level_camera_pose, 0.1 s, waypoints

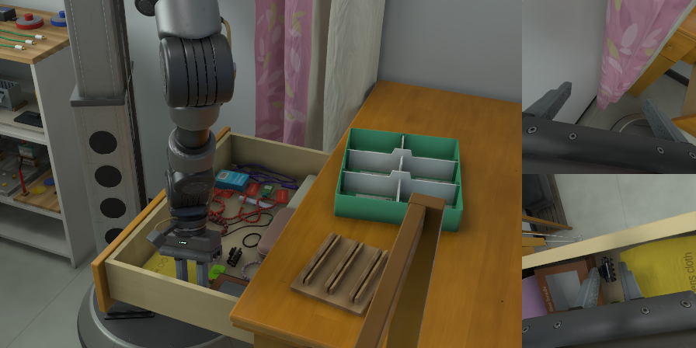R -128 859 913, 3 95 -31, -91 16 39, 30. L -139 687 1736, 77 64 2, 1 2 -100, 110. Base. Camera 1526, 0 54 84, 100 0 0
R468715478503595469409516539030 L465672684577564502501502400110 B500500500

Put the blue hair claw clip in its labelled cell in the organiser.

R468718478503595469409516539030 L465672684577563501501502400110
